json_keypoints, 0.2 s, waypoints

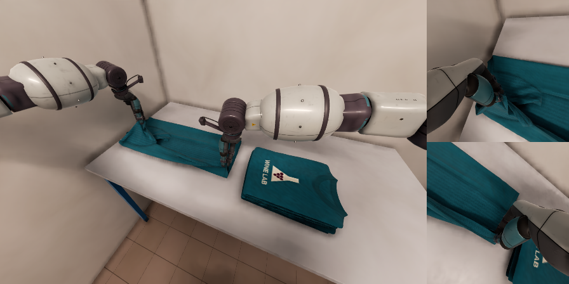R 624 24 76, -39 9 -91, 89 -21 -41, 0, tips 21 52 152, 25 71 154, 6 65 153. L 805 492 125, -29 -25 -92, -78 -50 38, 0, tips 21 -49 153, 31 -64 155, 6 -61 153. Base. Head 9 43. Camera 228 12 563, 72 11 -68, 15 -99 0
{"right": {"points": [671.5, 13.3, 185.9, 615.3, 26.5, 80.2, 633.0, 22.2, 72.1], "thumb": [21.3, 52.2, 151.6], "index": [24.9, 70.7, 154.5], "middle": [5.5, 64.9, 152.9]}, "left": {"points": [839.4, 522.6, 235.7, 797.2, 487.5, 128.5, 812.8, 497.4, 121.0], "thumb": [21.0, -49.0, 153.5], "index": [31.2, -63.6, 155.3], "middle": [5.8, -61.3, 153.1]}, "base": [0.0, 0.0, 0.000], "head": [0.149, 0.751]}

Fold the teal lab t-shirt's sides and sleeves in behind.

{"right": {"points": [693.3, 8.2, 162.0, 629.4, 23.0, 61.1, 646.5, 18.9, 51.6], "thumb": [25.4, 79.5, 138.5], "index": [28.5, 46.9, 144.5], "middle": [6.5, 56.9, 148.7]}, "left": {"points": [882.8, 519.4, 183.4, 839.7, 476.1, 79.7, 852.3, 489.0, 71.0], "thumb": [25.8, -84.8, 136.5], "index": [28.1, -37.2, 142.4], "middle": [6.6, -51.6, 147.6]}, "base": [1.0, -0.1, -0.001], "head": [0.148, 0.751]}
